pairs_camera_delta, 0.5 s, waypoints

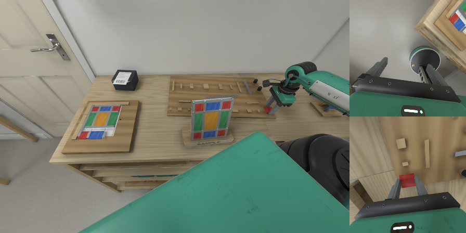R 484 -41 679, 1 61 79, 3 -79 61, 39. L -510 147 234, 0 62 79, 88 -37 29, 110. Base. Head -28 52. Camera 549, 0 -62 -79

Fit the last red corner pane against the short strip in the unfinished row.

R: position x=-69 y=-39 z=-42 rotation rx=-0.3 ry=-0.3 rz=+0.0 grip=-10 | L: position x=+0 y=+0 z=+0 rotation rx=+0.1 ry=+0.0 rz=+0.0
